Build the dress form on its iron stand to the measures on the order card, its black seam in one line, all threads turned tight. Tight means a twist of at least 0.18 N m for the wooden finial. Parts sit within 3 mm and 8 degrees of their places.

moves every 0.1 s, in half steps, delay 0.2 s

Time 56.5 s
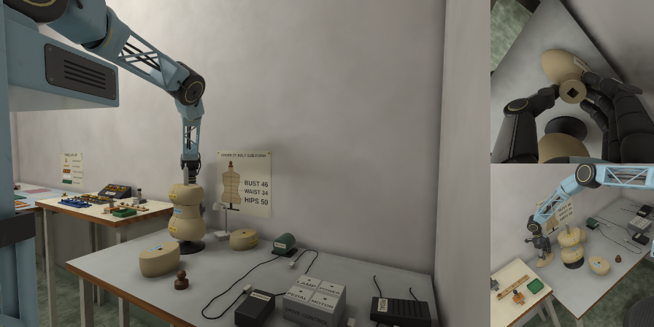C503 R431582564500600500598500520040t500469676i530527678m500532678r470527677e446442474

R500496500500496500500t500521493i500490497m500480495r500493498
R500488500500490500500t500518494i500491497m500481495r500497500
R500472500500476500500t500512497i500493498m500483496r500501501
R500454500500460502500
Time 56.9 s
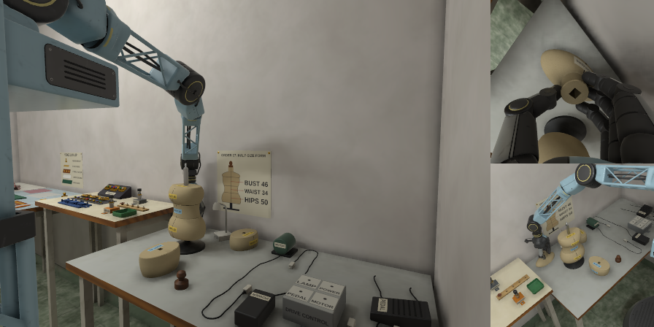C503 R431581564500600500597500523038t500472674i530525677m500533678r470517674e447441474

R498432498500446502500t500514496m500482496r500501501
R494412496500432500500t500517495i500492498r500499500e534436488
R488402490500424500500t500519493i500490497m500480494r500497499
R480398482498424502500t500520493
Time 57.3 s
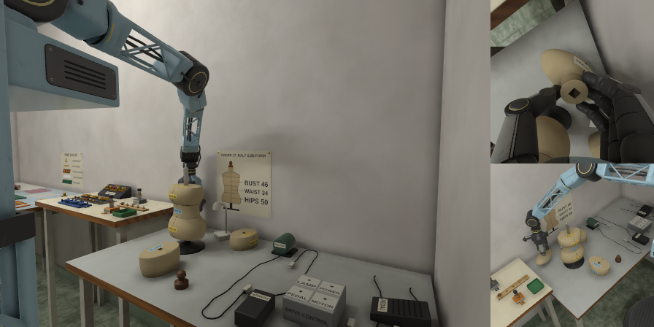C503 R431570564500600500585500552038t500471675i530525677m500533679r470519676e450434473

R472400474498430502500t500521493i500488497m500478494r500497499
R464402468498434500500e526420476
R462404462498438500500e524426476
R462406462498440502500e522432476
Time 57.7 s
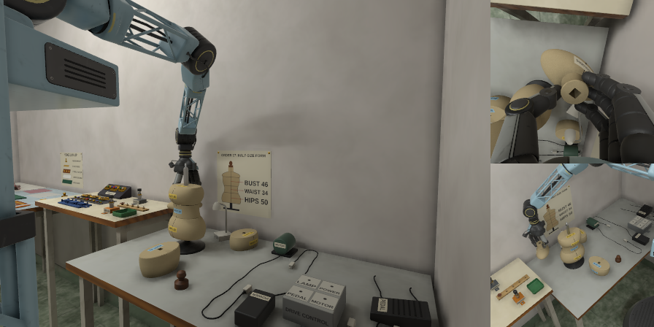C503 R426548560500600501546499589038t500472675i530525677m500533679r470516675e457417469

R464404460498438502500e522432472
R466404460498434500500e522436470
R472402460498432500500
R480402460498428502500
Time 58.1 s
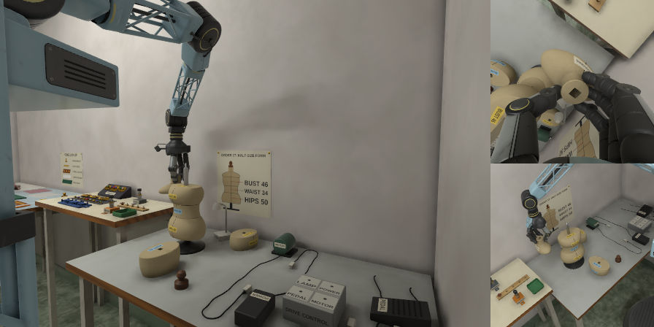C503 R418528551500600501500499600038t500472675i530525678m500533679r470515675e462401464

R490402460498422502500e532448460
R502402462498418500500e538456456
R516412466498416500500e542468456
R532424472498418502500e546480456
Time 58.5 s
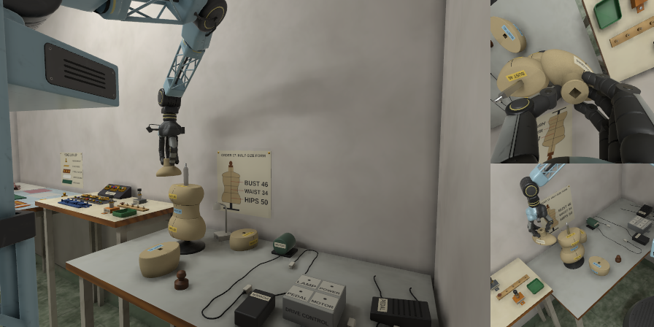C503 R415505542501600501440500580038t500472675i530525678m500533679r470515675e469385453

R550440478498422502500e550490456
R570454486498426500500e552502458
R578470492498436500500e550510462
R576484498498450500500e544516468
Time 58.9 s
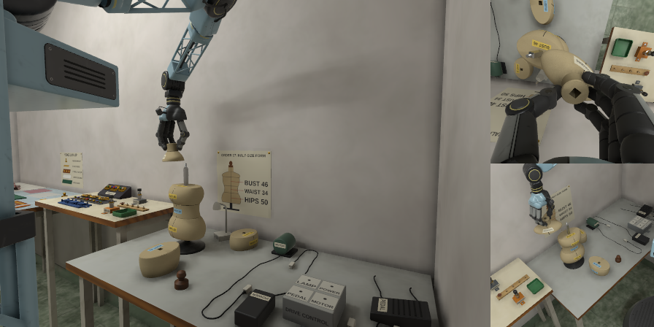C503 R422492537500600501408500539038t500472675i530525678m500533679r470515675e477381445

R562494500498464500500
R540500502500478500500
R522502502500488500500
hold
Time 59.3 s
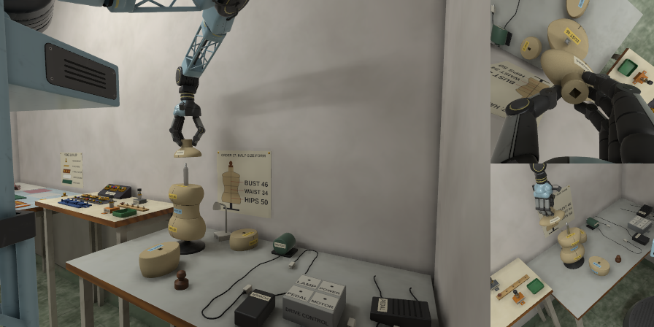C503 R438489536500600500400500505038t500472675i530525678m500533679r470515674e487384438

Rt500520493i500488496m500477493
hold
hold
hold
hold
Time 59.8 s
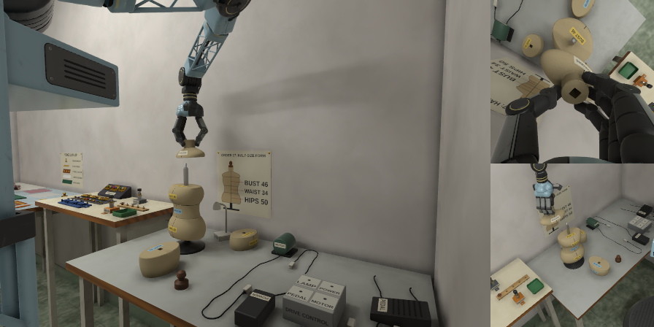C503 R439489536500600500400500503038t500472675i530525678m500533679r470515674e487385438

hold
R500498488
R502498472500500502500
R504496450500500504500e528488462
R504496432500502506500t500517495i500489497r500501501e536486450
R504498426500502506500t500512496i500492497m500480494r500503501e538484444
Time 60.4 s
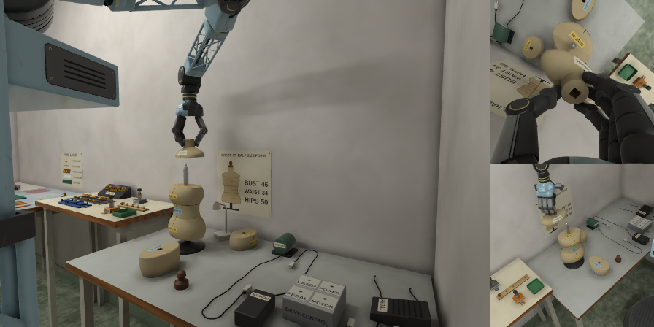C503 R439489531499600500400499503038t500472675i530525678m500533679r470515674e490383433

R502502432500502506500t500515496i500490497m500479494r500502501
R500510452498500506500t500514496i500491497m500480494
R500520474498500504500t500516495
R500528490t500515496i500492498
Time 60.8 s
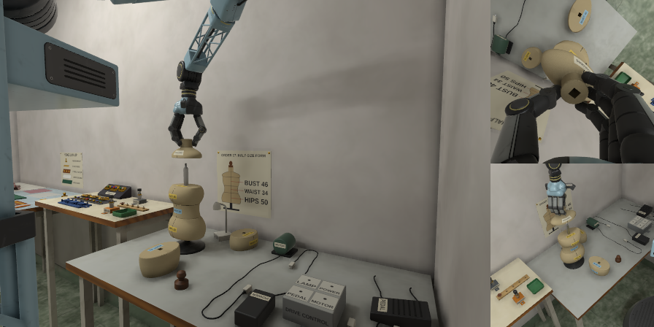C503 R439490517495600501400495504038t500471676i530524677m500532679r470517676e497379423

R500532496t500514496i500493498m500482495r500501500
R500532498
R500532500e504520508
R500526500e504518506
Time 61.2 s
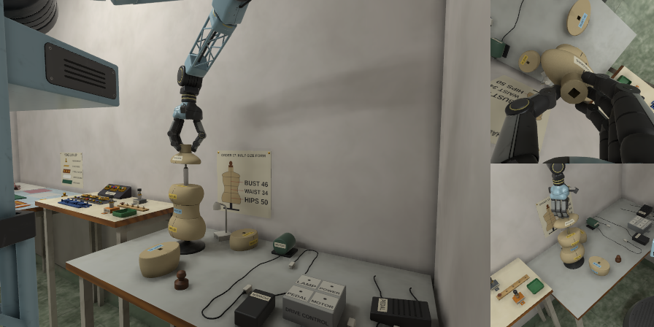C503 R439495515494600500400494504038t500471676i530524677m500532678r470518676e497381423

R500520500e504514504
R500510500
hold
hold
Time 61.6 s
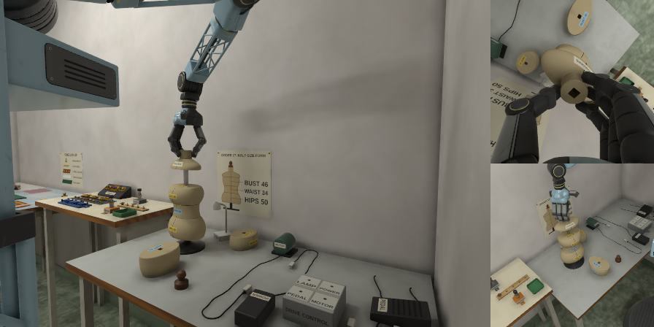C503 R440501515494600500400494504038t500471676i530524677m500532678r470518676e498385425

hold
R500510500
R498524500
R498542500
R498554498e504532514
